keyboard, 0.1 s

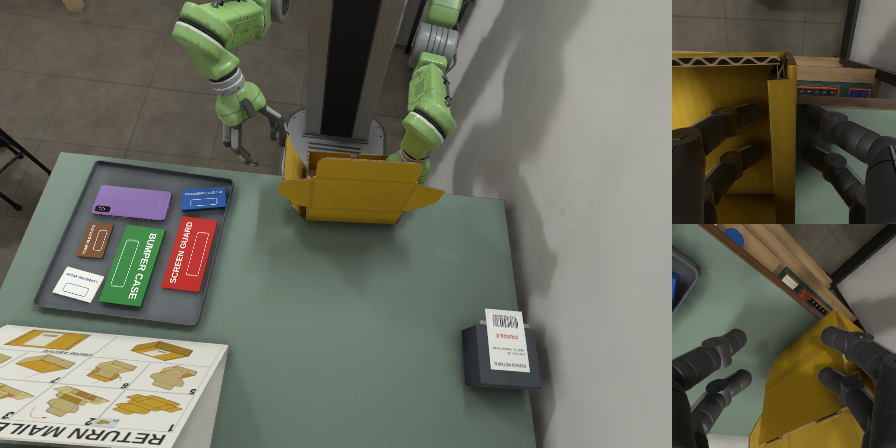R -89 694 486, 35 91 -24, 75 -11 66, 56, tips 18 -36 146, 18 36 147, -18 36 146, -18 -36 146. L 219 790 447, -1 100 -1, 100 1 -5, 31, tips 18 23 147, 18 -24 147, -18 -24 147, -18 23 146. Base. Camera 808, 9 91 41, 100 -10 0

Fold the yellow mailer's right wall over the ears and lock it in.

R> d5 s1 i3 e3 l2 L> z9
